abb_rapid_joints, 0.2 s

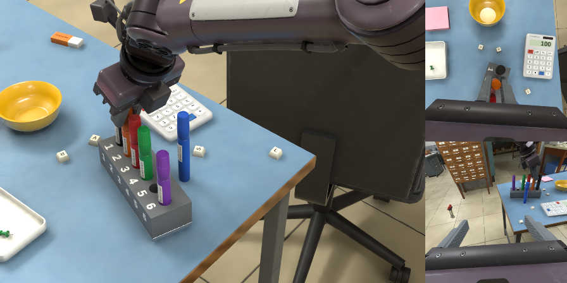R joints 40 53 -85 87 -16 34 -145, 430 -78 204, 11 92 -38, 99 -14 -4, 110. L joints 49 17 -45 28 -36 -28 -128, 695 249 127, 41 -5 -91, -14 -99 0, 17. Torso joints 944. Camera 131 754 752, 46 -58 -67, -77 -63 1
T_ROB_R: MoveAbsJ [39.5,52.8,-84.5,86.8,-16.4,33.9,-144.9], vmax, fine, tool0;
T_ROB_R: g_MoveTo 110.0;
T_ROB_L: MoveAbsJ [49.4,16.8,-45.0,28.1,-35.7,-27.8,-128.1], vmax, fine, tool0;
T_ROB_L: g_MoveTo 16.7;
Set_torso [944.2];

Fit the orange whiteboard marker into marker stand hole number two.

T_ROB_L: MoveAbsJ [49.1,16.9,-45.0,28.5,-35.6,-27.8,-127.9], vmax, fine, tool0;
T_ROB_L: g_MoveTo 0.0;
